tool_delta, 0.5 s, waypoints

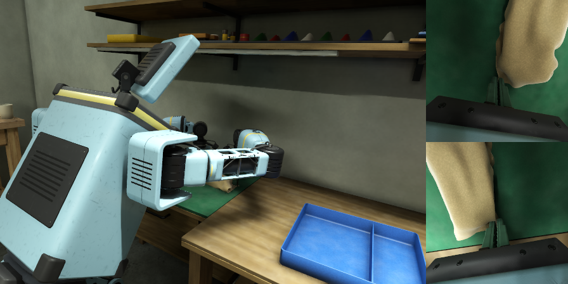R 128 496 1140, -8 100 -2, 55 7 83, 4. L -43 500 1267, 1 100 -7, -62 -5 -78, 2. Base. Camera 513, 1 27 96, 100 -5 0

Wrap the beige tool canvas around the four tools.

R499497486500500500501 L502504486499500500503 B500500500
